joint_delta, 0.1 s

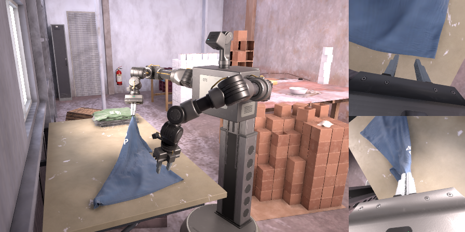R joints 124 89 -117 129 -60 9 -95, 420 -398 1020, 38 43 -82, 75 -66 0, 2. L joints 102 22 -125 85 -42 23 -117, 587 139 906, -3 -34 -94, -100 10 0, 42. Torso joints 737. Base. Camera 1244 1032 1467, -60 -75 -27, -78 63 0

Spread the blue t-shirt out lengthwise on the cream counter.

R500501500501500500501498 L476501509507512474522500 B500500500
